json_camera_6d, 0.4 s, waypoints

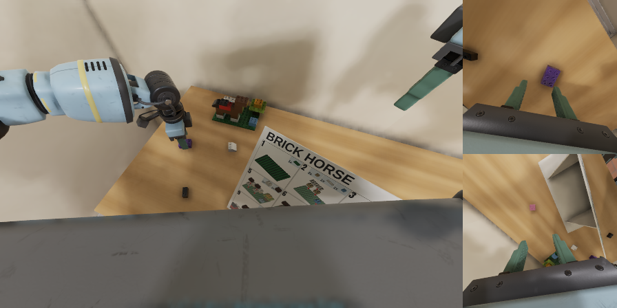R 320 -105 287, 0 49 87, -78 55 -31, 51. L -167 -52 580, 1 49 87, -18 -86 49, 51. Base. Head -3 60. Camera 549, 0 -50 -87
{"right": {"position": [0.320, -0.105, 0.287], "rotation": [0.628, 0.677, -0.383, -0.778, 0.548, -0.307], "gripper": 0.051}, "left": {"position": [-0.167, -0.052, 0.580], "rotation": [-0.984, 0.160, -0.079, -0.178, -0.856, 0.486], "gripper": 0.051}, "base": [0.000, 0.000, 0.000], "head": [-0.052, 1.052]}

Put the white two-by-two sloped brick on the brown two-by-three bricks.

{"right": {"position": [0.320, -0.105, 0.287], "rotation": [0.628, 0.677, -0.384, -0.778, 0.548, -0.307], "gripper": 0.051}, "left": {"position": [-0.167, -0.052, 0.580], "rotation": [-0.984, 0.161, -0.077, -0.178, -0.856, 0.485], "gripper": 0.051}, "base": [-0.014, -0.052, -0.117], "head": [-0.047, 1.047]}
